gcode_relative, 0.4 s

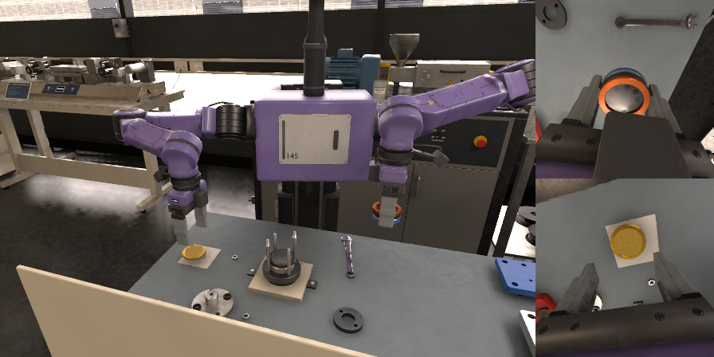R 359 -305 92, 1 0 -100, -95 30 -1, 73. L 396 147 172, 0 0 -100, -97 25 0, 59. Base. Camera 1064 -57 557, -91 -7 -41, -7 100 -2

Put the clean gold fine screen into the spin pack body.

T1 G91 G1 X-1.2 Y-0.1 Z-1.0 A0.0 B0.0 C0.7 S72.5
T2 G91 G1 X0.0 Y0.0 Z0.0 A0.0 B0.0 C0.0 S48.5
